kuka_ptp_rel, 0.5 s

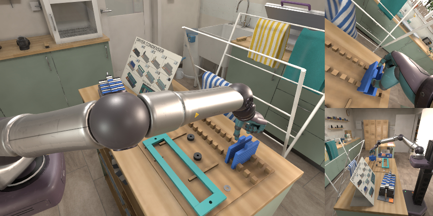R joints 41 68 59 61 -58 40 5, 755 -130 132, 0 0 -100, 100 10 0, 29, tips 15 16 124, 15 77 125, 6 43 74, -10 40 66, -22 39 60. Torso joints 792. Base. Camera 257 -480 639, 35 72 -59, 90 -44 0

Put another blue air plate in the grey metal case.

PTP_REL {A1 -0.29, A2 1.46, A3 -1.38, A4 0.33, A5 -0.64, A6 -2.10, A7 0.39}
GRIP(19.9)
SET_thumb({thumb_x 0.0, thumb_y 6.7, thumb_z 0.1})
SET_index({index_x 0.0, index_y -6.9, index_z 0.0})
